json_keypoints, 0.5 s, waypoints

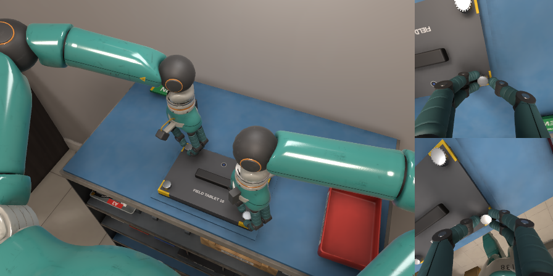R 359 -99 53, 0 0 -100, -53 -85 0, 15, tips 0 -16 145, 12 16 147, -12 17 147. L 473 98 53, 1 -1 -100, 26 96 0, 15, tips 0 17 146, 12 -15 147, -12 -15 147. Base. Camera 64 -163 700, 55 27 -79, 41 -91 -4
{"right": {"points": [359.0, -98.5, 173.1, 367.9, -83.8, 53.1, 349.6, -113.4, 53.1], "thumb": [0.0, -15.6, 145.1], "index": [11.5, 15.7, 146.7], "middle": [-11.5, 17.0, 147.2]}, "left": {"points": [472.2, 98.3, 172.8, 478.1, 114.3, 52.8, 468.9, 80.7, 52.9], "thumb": [0.0, 16.8, 145.7], "index": [11.5, -15.3, 147.0], "middle": [-11.5, -15.0, 146.6]}, "base": [0.0, 0.0, 0.000]}

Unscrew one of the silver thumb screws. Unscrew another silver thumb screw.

{"right": {"points": [360.0, -101.1, 172.5, 381.5, -104.6, 52.5, 338.0, -99.1, 52.6], "thumb": [0.0, -21.2, 145.1], "index": [11.5, 21.1, 146.7], "middle": [-11.5, 20.4, 146.2]}, "left": {"points": [474.4, 96.5, 172.6, 497.5, 99.2, 52.8, 454.0, 92.0, 52.4], "thumb": [0.0, 20.5, 145.7], "index": [11.5, -19.0, 147.0], "middle": [-11.5, -20.6, 146.6]}, "base": [0.0, 0.1, 0.000]}
